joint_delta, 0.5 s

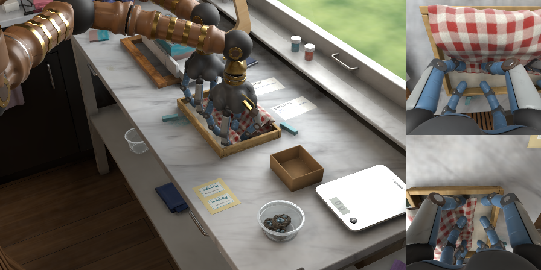R joints -59 85 104 90 96 79 12, 699 -45 30, -4 4 -100, -72 69 6, 56, tips 0 -38 179, 38 0 179, 0 38 179, -37 0 179. L joints 34 84 -103 93 -94 76 15, 701 121 31, -4 -4 -100, 71 -70 0, 56, tips 0 38 179, 37 0 179, 0 -38 179, -38 0 179. Torso joints 392. Base. Camera 134 -1141 965, 32 73 -61, 90 -43 -4

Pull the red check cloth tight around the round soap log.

R501497502497502497501499t500500499i500500500m500500500 L499497497497497496499499i500500500m500500501r499500501 B500500500
